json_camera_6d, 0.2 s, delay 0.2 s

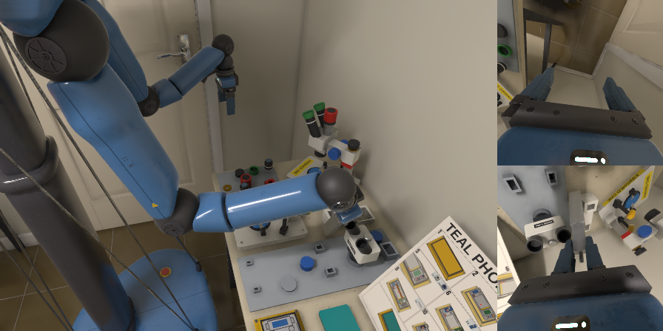R 245 111 837, 35 31 88, -39 -81 44, 23. L -83 -229 1255, 1 76 65, -35 -61 72, 94. Base. Camera 801, -1 -76 -65
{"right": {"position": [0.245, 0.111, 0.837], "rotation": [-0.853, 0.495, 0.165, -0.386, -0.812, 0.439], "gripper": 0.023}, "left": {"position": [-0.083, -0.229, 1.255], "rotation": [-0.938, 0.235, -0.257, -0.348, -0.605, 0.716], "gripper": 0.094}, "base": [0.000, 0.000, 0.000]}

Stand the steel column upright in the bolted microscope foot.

{"right": {"position": [0.208, 0.060, 0.814], "rotation": [-0.850, 0.500, 0.168, -0.362, -0.784, 0.504], "gripper": 0.000}, "left": {"position": [-0.083, -0.229, 1.254], "rotation": [-0.938, 0.235, -0.256, -0.348, -0.605, 0.716], "gripper": 0.094}, "base": [0.000, 0.000, 0.000]}
